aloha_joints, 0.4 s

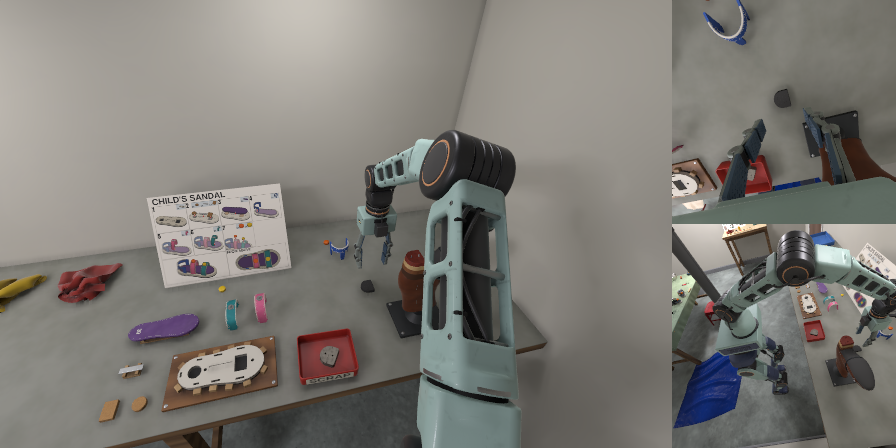R joints 26 54 23 75 -22 56 0, 617 -132 140, -1 1 -100, 0 -100 -1, 68. Torso joints 413. Base. Camera 5 116 782, 77 -17 -61, -22 -98 0
[0.460, 0.944, 0.402, 1.310, -0.387, 0.974, 0.008, 0.49, 0.413, 0.000, 0.000, 0.000]

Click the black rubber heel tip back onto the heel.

[0.420, 1.084, 0.357, 1.262, -0.411, 0.868, 0.023, 0.49, 0.413, 0.000, 0.000, 0.000]
